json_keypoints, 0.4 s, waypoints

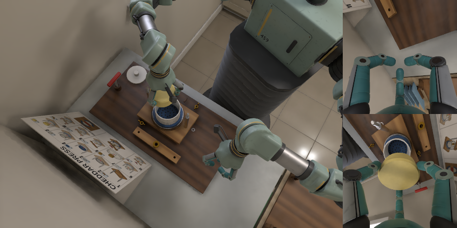R 496 -140 246, 0 -1 -100, 74 -67 0, 86, tips 0 -54 147, 44 24 147, -44 23 147. L 510 179 199, 32 -3 -95, -90 -32 -29, 22, tips 0 19 132, 16 -9 132, -16 -9 132. Base. Camera 705 174 1031, -22 -27 -94, -78 63 0
{"right": {"points": [496.7, -138.9, 366.1, 457.2, -103.9, 246.0, 535.6, -175.2, 246.2], "thumb": [0.0, -53.6, 146.7], "index": [43.6, 24.1, 146.8], "middle": [-43.7, 23.5, 146.8]}, "left": {"points": [472.1, 182.3, 313.1, 491.4, 172.5, 193.2, 529.2, 185.8, 205.5], "thumb": [0.0, 19.2, 132.3], "index": [16.4, -9.3, 132.1], "middle": [-16.3, -9.2, 132.2]}, "base": [0.0, 0.0, 0.000]}

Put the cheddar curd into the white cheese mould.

{"right": {"points": [489.8, -118.4, 302.1, 455.9, -88.5, 181.9, 523.9, -149.3, 182.2], "thumb": [0.0, -45.7, 146.8], "index": [29.9, 16.9, 144.9], "middle": [-30.3, 16.3, 144.8]}, "left": {"points": [472.3, 181.0, 314.5, 490.8, 171.1, 194.5, 529.1, 184.5, 206.8], "thumb": [0.0, 19.3, 132.2], "index": [16.7, -9.4, 132.3], "middle": [-16.6, -9.3, 132.4]}, "base": [0.4, 0.3, 0.000]}
